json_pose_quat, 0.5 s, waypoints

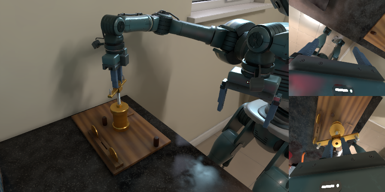R 554 -259 228, 1 0 -100, -67 -74 0, 26. L 307 98 248, 1 0 -100, 48 -88 0, 110. Base. Camera 733 402 586, -34 -78 -52, -91 40 -1
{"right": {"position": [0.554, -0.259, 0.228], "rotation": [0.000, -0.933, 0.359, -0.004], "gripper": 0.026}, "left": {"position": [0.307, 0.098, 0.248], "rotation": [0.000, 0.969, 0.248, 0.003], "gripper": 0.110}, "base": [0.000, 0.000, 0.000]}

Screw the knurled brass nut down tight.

{"right": {"position": [0.555, -0.260, 0.226], "rotation": [0.005, -0.619, 0.786, -0.002], "gripper": 0.000}}
